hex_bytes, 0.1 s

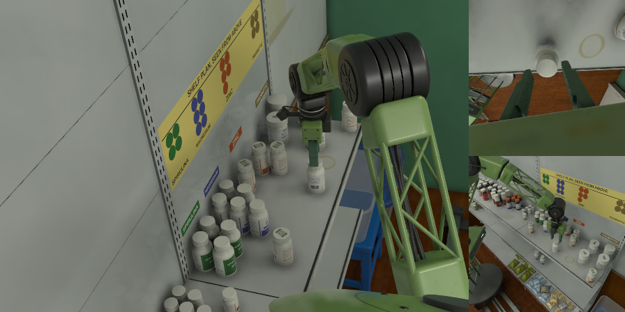R 92 1036 1292, 0 100 0, 15 0 99, 48. Base. Camera 1145, -7 61 79, 99 11 0

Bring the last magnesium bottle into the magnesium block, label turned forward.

7F180481B800800800895800800800
